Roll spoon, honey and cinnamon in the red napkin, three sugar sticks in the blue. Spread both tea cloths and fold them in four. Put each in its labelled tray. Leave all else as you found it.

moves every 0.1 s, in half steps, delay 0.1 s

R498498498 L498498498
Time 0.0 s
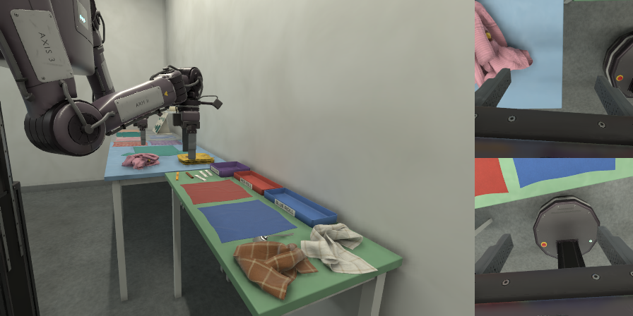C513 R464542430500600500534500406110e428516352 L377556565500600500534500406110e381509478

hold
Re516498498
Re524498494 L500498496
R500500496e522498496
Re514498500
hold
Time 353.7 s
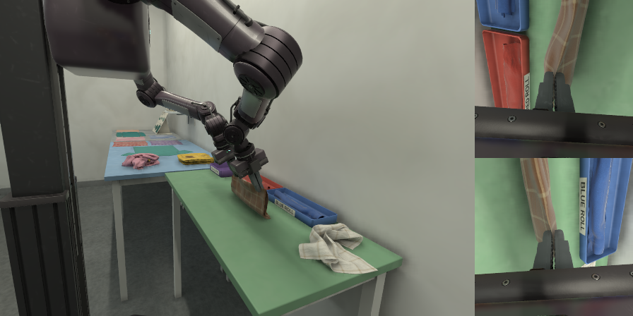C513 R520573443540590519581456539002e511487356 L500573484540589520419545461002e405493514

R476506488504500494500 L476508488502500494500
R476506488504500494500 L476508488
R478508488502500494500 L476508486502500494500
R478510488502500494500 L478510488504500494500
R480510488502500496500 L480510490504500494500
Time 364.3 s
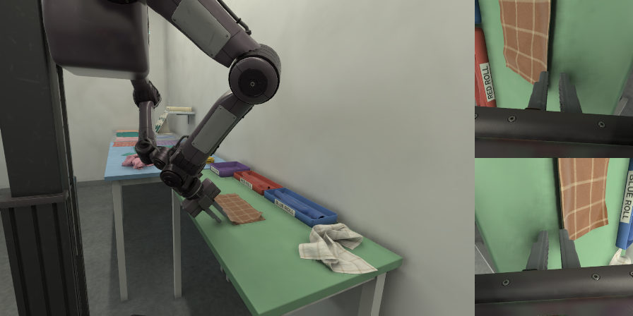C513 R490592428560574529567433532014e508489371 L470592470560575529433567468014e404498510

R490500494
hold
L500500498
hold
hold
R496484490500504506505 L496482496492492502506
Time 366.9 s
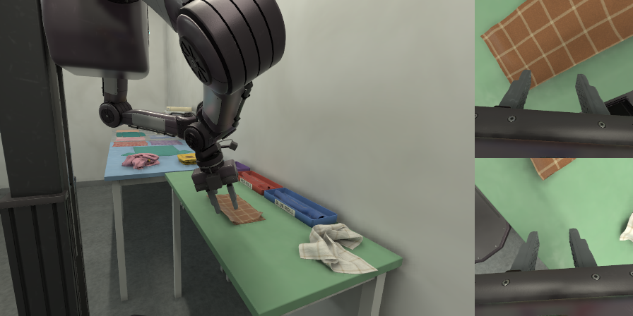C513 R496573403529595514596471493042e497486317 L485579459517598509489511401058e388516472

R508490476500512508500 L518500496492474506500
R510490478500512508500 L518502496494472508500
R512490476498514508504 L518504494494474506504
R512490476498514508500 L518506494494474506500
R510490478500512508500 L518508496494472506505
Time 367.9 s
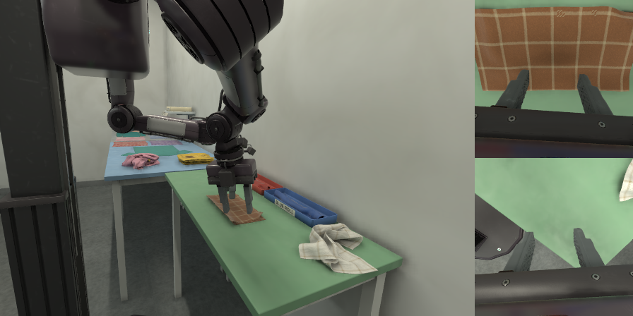C513 R504568390517598508594487469050e495480310 L496583457501600501539501408063e406518459

R502498496498502502500 L500502500
hold
hold
hold
hold
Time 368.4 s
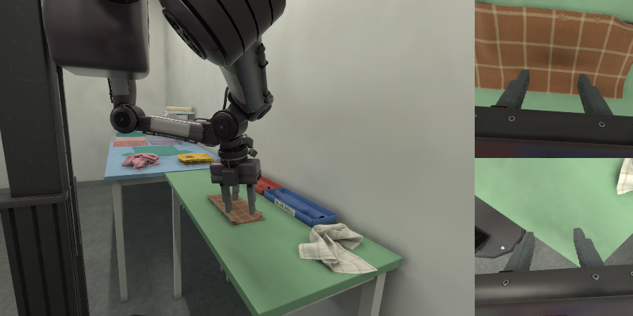C513 R505568389515599507594488467050e495480310 L496584456499600500543500410063e406518458

L498498502
R496500502 L498498504
hold
hold
hold
L500516504
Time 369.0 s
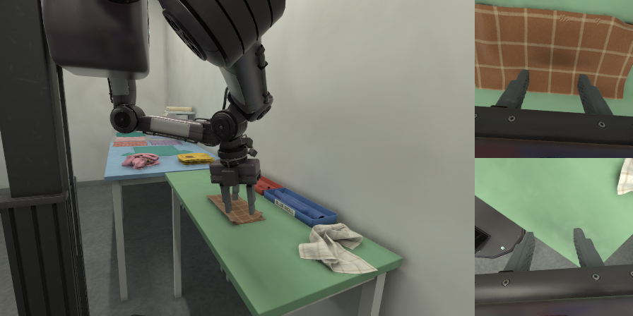C513 R504568389515599507594488467050e495481310 L496584457499600500543500410063e406518459

L504532506
L506536508
L506534506
L502524504
L498512502
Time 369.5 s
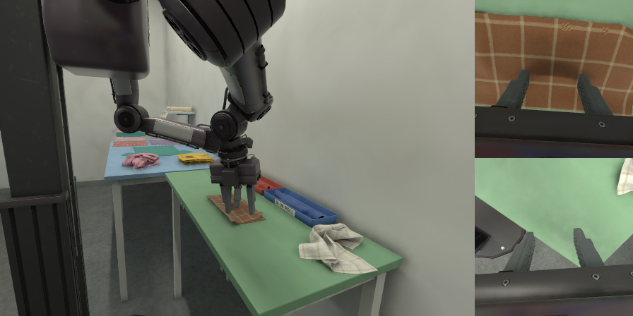C513 R504568389515599507594488467050e495481310 L498593458499600500543500410063e410518459

L498506502
L498506502
L498508500
L498508500
hold
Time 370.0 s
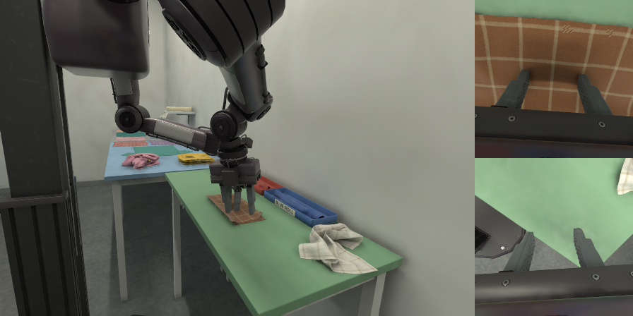C513 R504568389515599507594488467050e495481310 L498595458499600500543500410063e410518459

R498498502
hold
hold
L498500502500500498495
hold
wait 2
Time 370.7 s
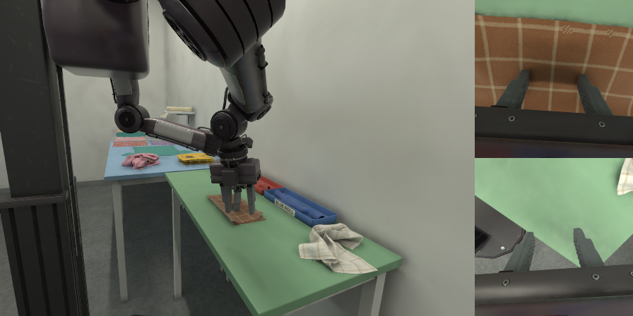C513 R504568389515599507594488467050e495481311 L498595458500600500543500410058e410518459

L498500500
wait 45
L498500500500500500493
hold
hold
L498500502500500500504
hold
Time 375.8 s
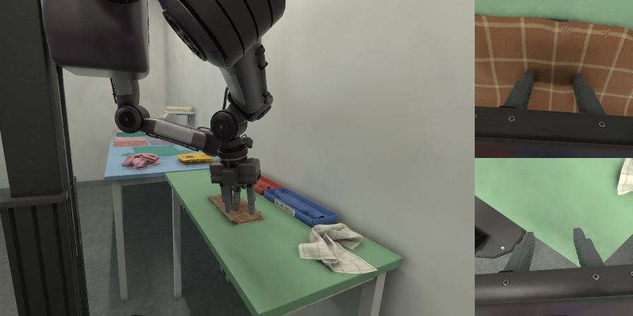C513 R504568389515599507594488467050e495481311 L498595458500600500543500410051e410518459

hold
L498500500500500500493
hold
hold
L498500502500500500504
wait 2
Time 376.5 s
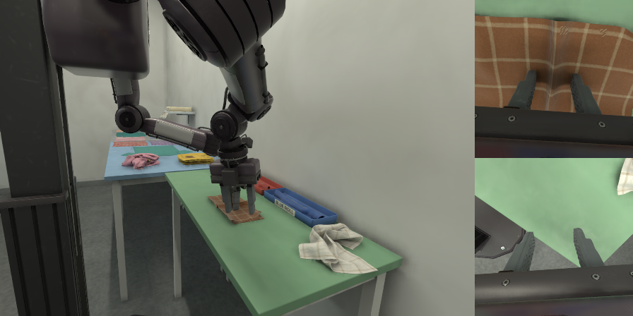C513 R504568389515599507594488467050e495481311 L498595458500600500543500410045e410518459

L498500500500500500492
hold
hold
hold
L498500502500500498494
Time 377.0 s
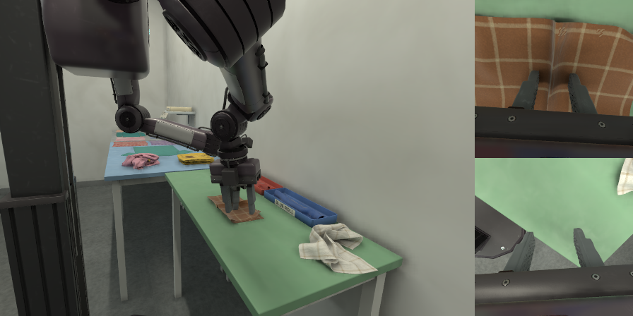C513 R504568389515599507594488467050e495481311 L498595458499600500543500410038e410518459

hold
L496500502500500500500
hold
L498500500
L498500500500500500494
hold
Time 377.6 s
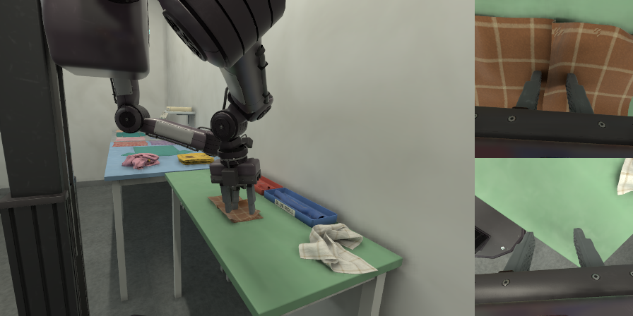C513 R504568389515599507594488467050e495481311 L498595458500600500543500410027e410518459

L498500500500500500497
L498500500500500500490
L498500502500500500496
hold
L498500502500500500496
hold
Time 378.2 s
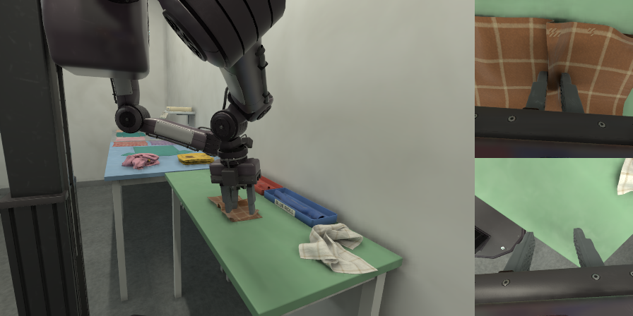C513 R504568389515599507594488467050e495481311 L498595458500600500543500410017e410518459

hold
hold
hold
hold
L496502500500500500495
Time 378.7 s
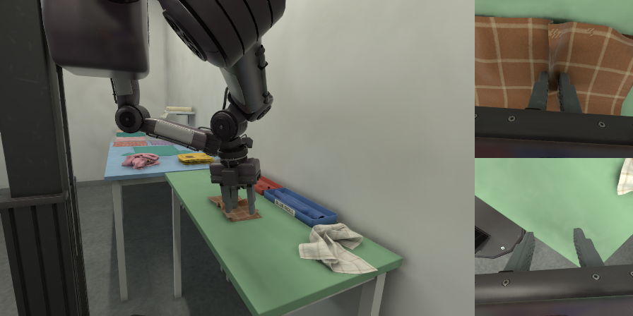C513 R504568389515599507594488467050e495481311 L498595458500600500543500410014e410518459

hold
L496502500500500500495
L496502500500500500495
hold
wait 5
L496486502
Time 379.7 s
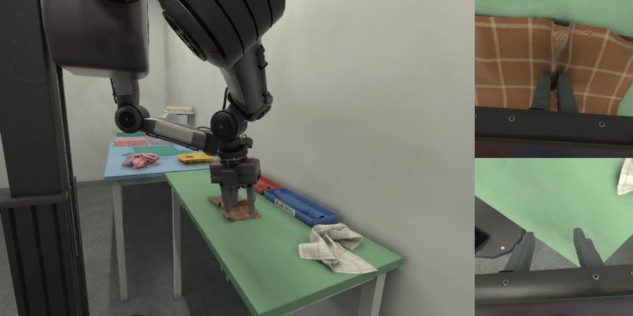C513 R504568389515599507594488467050e495481311 L498595458500600500543500410008e410518459

L496468502
L498460500
L498458500
L498458500
L498456502
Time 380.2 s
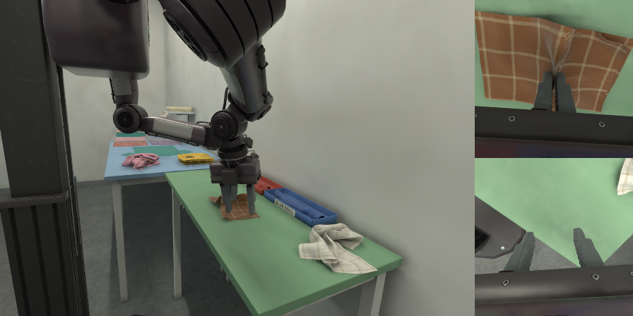C513 R504568389515599507594488467050e495481311 L498586458500600500543500410004e408518459

L498454504500506498500
L498452506500510498500
L496452508502512498500
L496454510502512498500
L494458514502512498500
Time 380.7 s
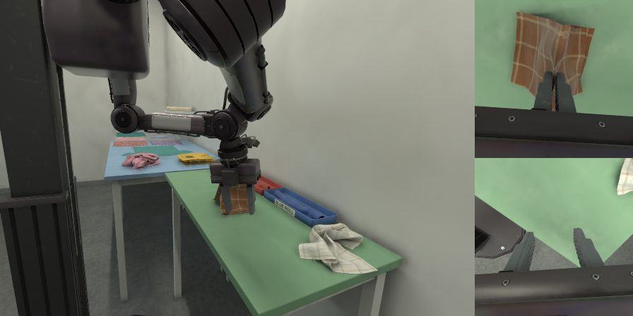C513 R504568389515599507594488467050e495481311 L498573460502600501536500407004e406518459

L494464516502514498500
L496474520504520496500
L496482522506526496500
L496484528506528496500
L496484532506530494500
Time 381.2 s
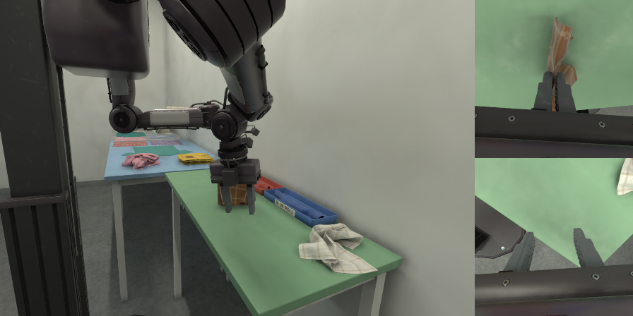C513 R504568389515599507594488467050e495481311 L497565465505600504518503402004e404518461

L496486532506530494500
L496486536508530496500
L498488540508530496500
L500488542506530494500
L498488542506530494500
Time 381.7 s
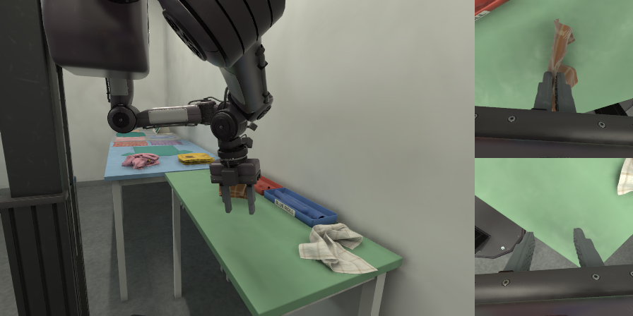C513 R504568389515599507594488467050e495481311 L497562475512599508489510401004e401518462

L496490544508530496500
L496492544508530496500
L498492544506530494500
L498494542506530494500
L498496542508530496500
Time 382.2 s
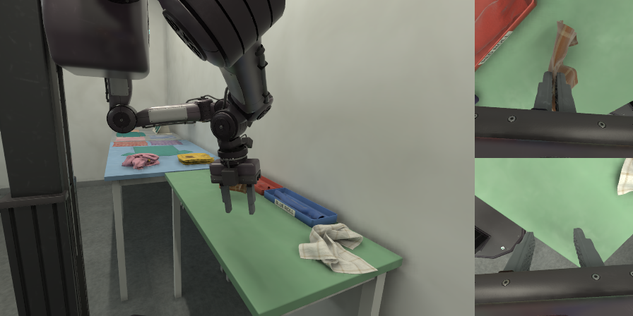C513 R504568389515599507594488467050e495481311 L497559487519598510462517409004e400518461

L496496542510530496500
L496494542512528496500
L496496544512528498500
L498496544512530498500
L498496542512530498500
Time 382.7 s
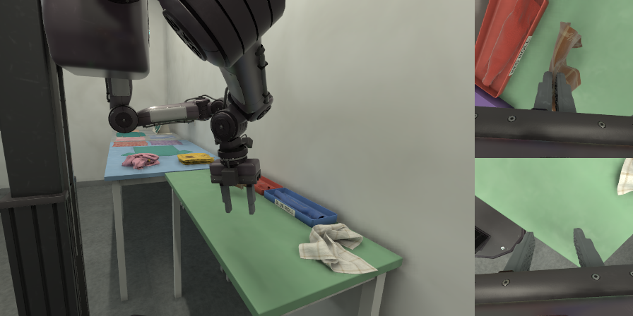C513 R504568389515599507594488467050e495481311 L497559499525596513438526426004e400518465

L496496544512530498500e506496526
L496496546512530498500e506496530
L496496546510530498500e504496532
L496498546512530498500e500494534
L498498542510528498500e496494534
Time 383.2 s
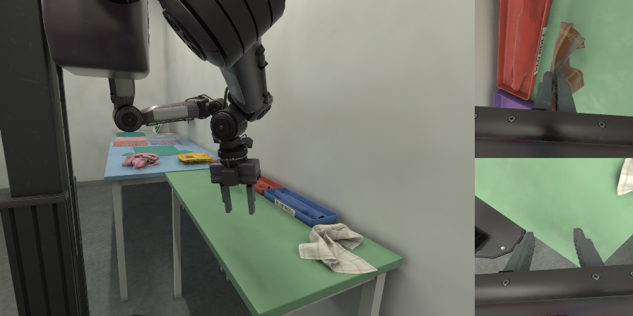C513 R504568389515599507594488467050e495481311 L496558511531594516421535450004e400517472

L498498526506516498500e500496522
hold
hold
hold
hold
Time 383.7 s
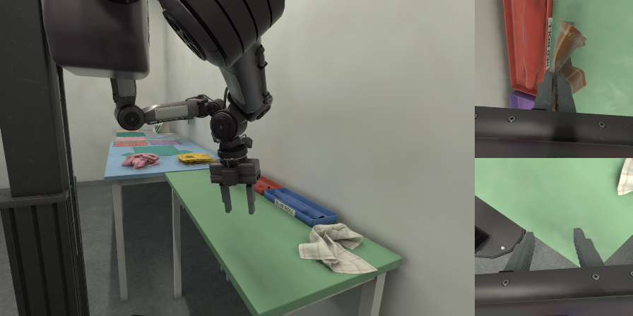C513 R504568389515599507594488467050e495481311 L496558516534593516416537460004e400516475

hold
hold
hold
L498498498
hold
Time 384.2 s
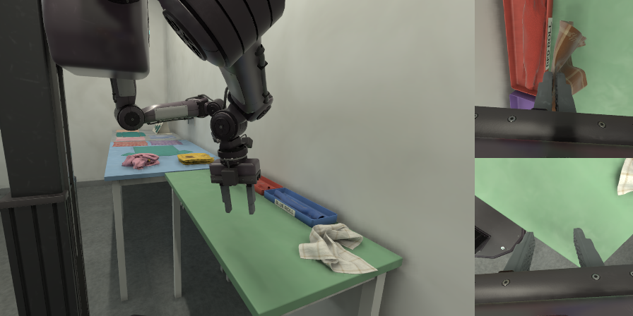C513 R504568389515599507594488467050e495481311 L496558516533593516416537460004e400516475

hold
hold
hold
hold
hold
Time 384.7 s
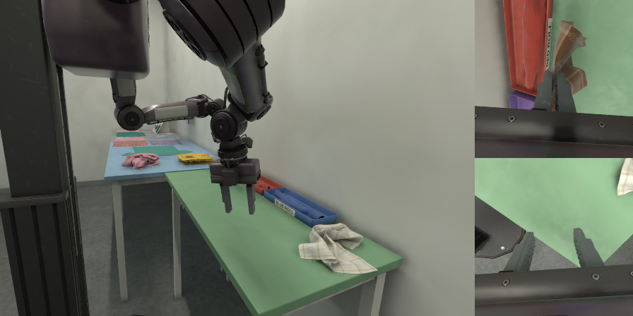C513 R504568389515599507594488467050e495481311 L496558515533593516416537460004e400516475

hold
B500502500
B500510500
B500522500
B500534500
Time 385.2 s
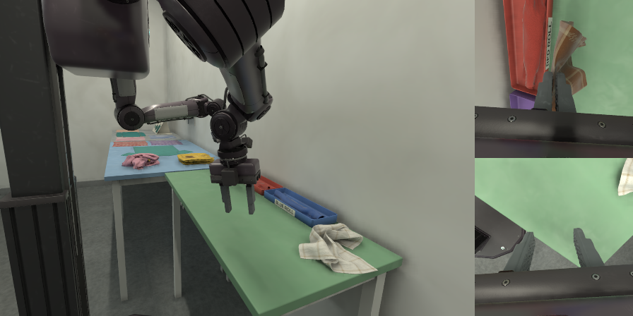C513 R504568391515599508594488467050e493481315 L495558517533593517416537460004e398516479

B500544501
B500552501
L496500502 B500556500
B500558500
B500556500
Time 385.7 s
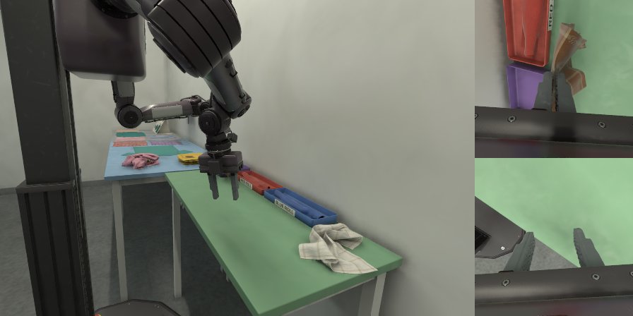C513 R491568417515599507594488467050e481481341 L483558543533593516416537459004e385516505

B500551500
B500544500
B500535501
B500524500
B500511500
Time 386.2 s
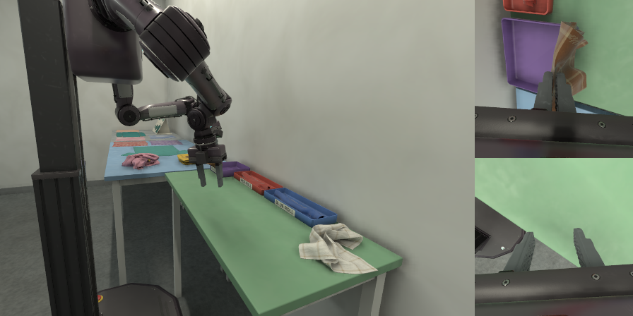C513 R480568440516599507594488467050e472481361 L472558566534593516417537459004e376516525

hold
hold
hold
hold
hold
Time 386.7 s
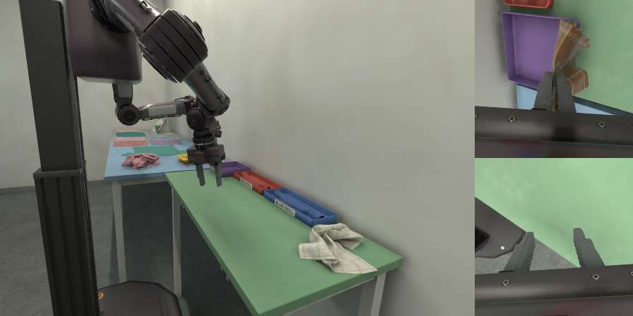C513 R481568439515599507594488467050e472481361 L472558565533593517416537460004e376516525

hold
hold
hold
hold
hold
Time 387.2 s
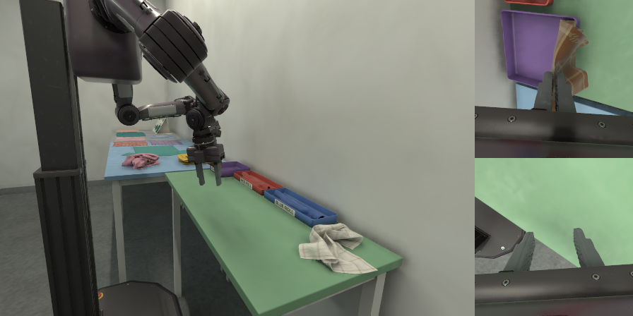C513 R480568440515599507594488467050e471481361 L472558566533593516417537459004e375516525

hold
hold
hold
hold
hold
Le498492530
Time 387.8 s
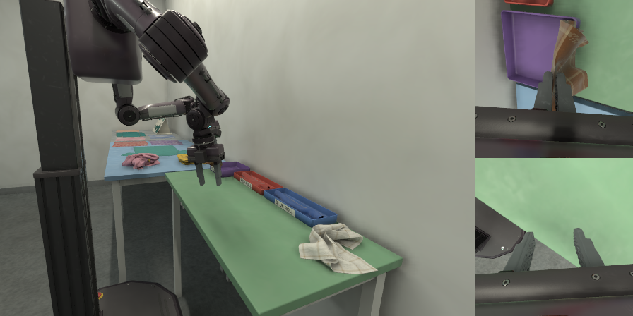C513 R480568440515599507594488467050e471481361 L472558566533593516416537459004e375516525

Le494486554
L498498502e494482560
Le496478560
Le494474560
Le494470562
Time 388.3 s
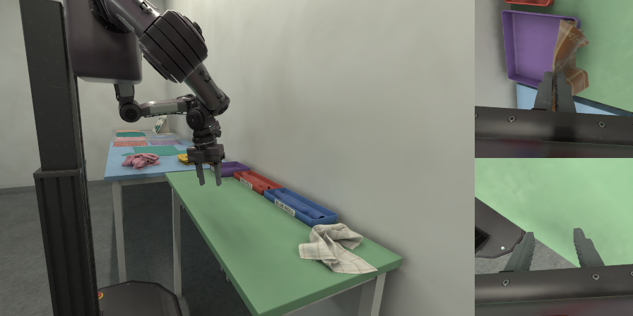C513 R480568440515599507594488467050e471481361 L472558566533593517417537459004e373511541

Le496466562
Le498462562
Le500460558
Le502458556
Le506456554
